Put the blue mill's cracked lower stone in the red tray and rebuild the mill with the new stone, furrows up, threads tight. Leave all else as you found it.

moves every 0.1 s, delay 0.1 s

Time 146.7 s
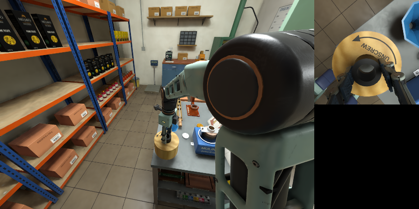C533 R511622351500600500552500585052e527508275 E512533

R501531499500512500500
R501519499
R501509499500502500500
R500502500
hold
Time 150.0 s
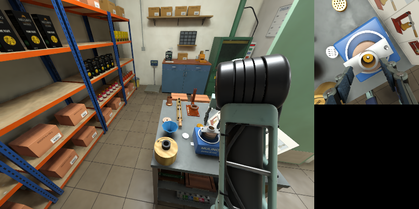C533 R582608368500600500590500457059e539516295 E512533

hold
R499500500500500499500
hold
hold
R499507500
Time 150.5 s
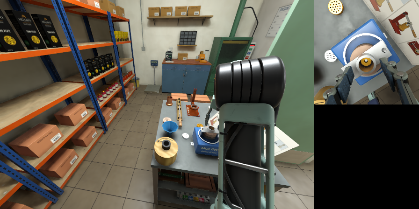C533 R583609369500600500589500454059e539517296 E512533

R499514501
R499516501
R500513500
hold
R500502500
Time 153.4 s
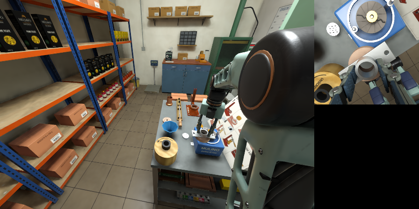C533 R561608350501600500589500454043e535506272 E512533

R478544481
R484548485e490505514
R489550490
R494550494500500500500
R498542498
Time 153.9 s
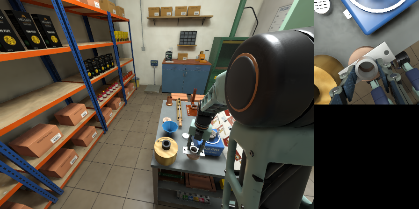C533 R550634340500600500589500454043e531508276 E512533

R500533499
R500521499
R500512499
R500504500
hold
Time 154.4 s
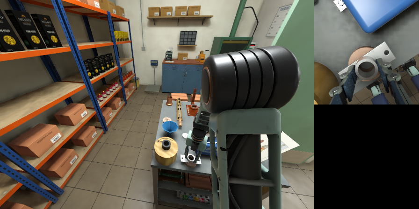C533 R550651340500600500589500454043e529513288 E512533

hold
R500501500500500500516
hold
hold
hold
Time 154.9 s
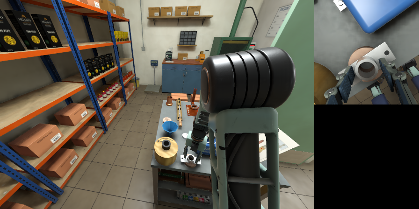C533 R550651340500600500589500454059e529513289 E512533

hold
hold
R500488500500503500500
R501475501500509500500
R503462503500525500500
R505454505500540500483
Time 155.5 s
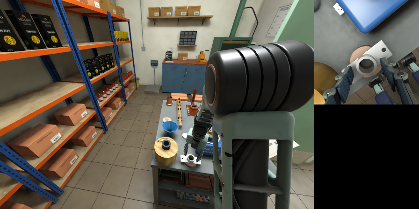C533 R550644340500600500583500445059e529511285 E512533

R509451509500548499500
R515453513500550499500
R521457518499550500500
R525461522500550500500
R529467526500550499500e491509521
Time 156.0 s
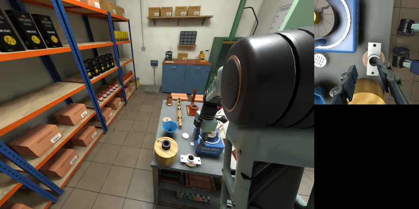C533 R558619347500600500509500400042e530507275 E512533

R533473528500551499500e489514532
R537482532500551500500e491520542
R539491533500550500500
R536505531500547499500
R531516526500544499500
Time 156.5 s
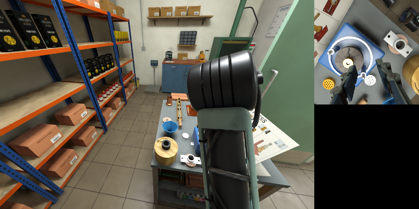C533 R576608363499600499425499434042e526516292 E512533

R520521516501534499500
R510519507501523499500
R502511501501511499500
hold
hold
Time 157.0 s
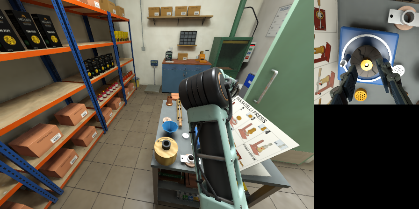C533 R583616369500600500403500474042e526526306 E512533

R500500500500500500500
R500502501
R500508500
R499514499
R500516499
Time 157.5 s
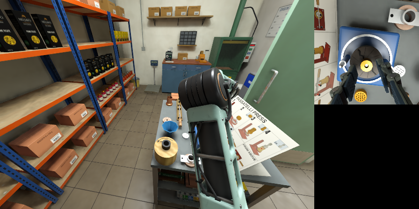C533 R583618369500600500403500474042e526526306 E512533

R500513500
R500507500
hold
hold
R500500500500500500460
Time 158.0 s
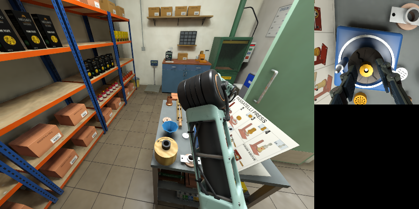C533 R583623369500600500403500474042e526527308 E512533

R500500500500500500460
R500500500500500500460
hold
hold
hold
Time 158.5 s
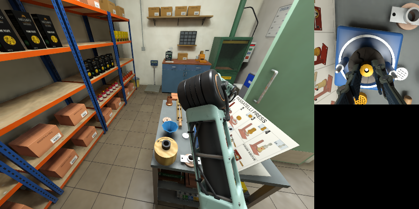C533 R583623369500600500403500474024e526527308 E512533

hold
hold
R499500500500477500500
R499500500500455501500
R499500500500447501500
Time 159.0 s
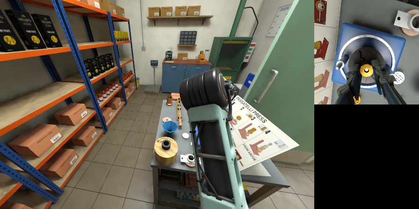C533 R583623369500600500412500453024e527526307 E512533

R499500500500446501500
R499500500499447501500
R499500500499446501500e512495495
R499500500499446501500
R499500500499446502500
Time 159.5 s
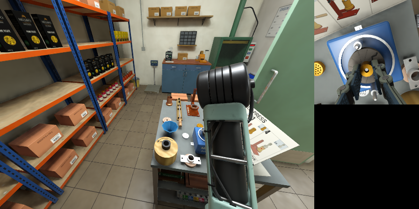C533 R583623369501600501492501400023e534522303 E512533

R499500500499447502500
R499500500499446501500
R499500500499446501500
R499500500499447501500
R499500500499447501500
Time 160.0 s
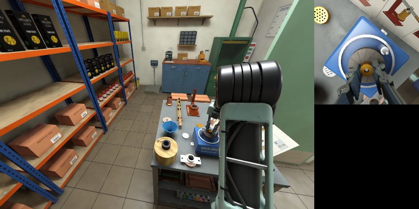C533 R583623369500600501580500440024e541519299 E512533

R499500500499447501500e508499498
R499500500499446501500
R499500500499446501500
R499500500499447501500
R499500500499447501500
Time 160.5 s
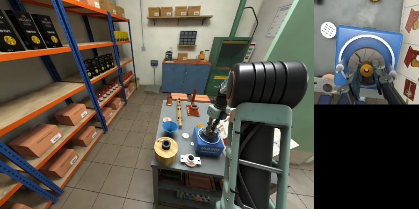C533 R583623369500600501593499536024e547518297 E512533

R499500500499446501500
R499500500500446501500
R499500500500447501500
R499500501499446501500
R499500501499446501500
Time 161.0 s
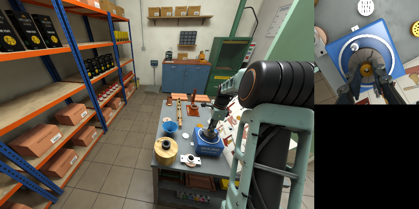C533 R583623369501600501520499598023e553517294 E512533

R499500501499447501500
R499500501499447501500e508502499
R499500501499447501500
R499500501499450501500
R498500501499453501500
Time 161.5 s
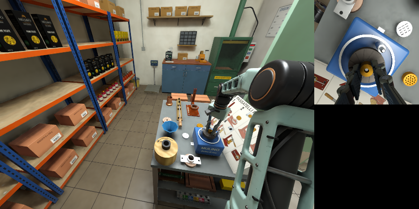C533 R583622369501600500429500570024e558517292 E512533

R498500501500466501500
R498500501500485501500e508501498
hold
hold
R498500501500500501512
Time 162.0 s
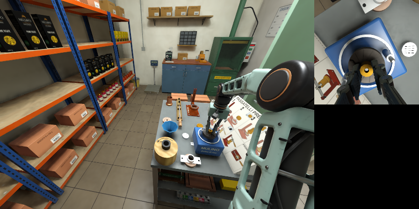C533 R583622369501600500407500537023e562518291 E512533

hold
hold
hold
R501500500500501500500
R501500500500515500500
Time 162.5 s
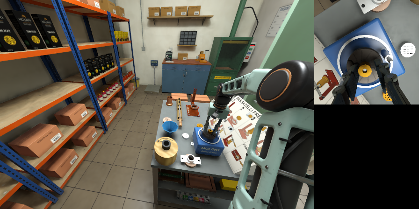C533 R583622369500600500407500537036e562518291 E512533

R501500500500535500500
R500500500500548500500
R500500500499552499500
R500500500499552499500
R500500500500552500500
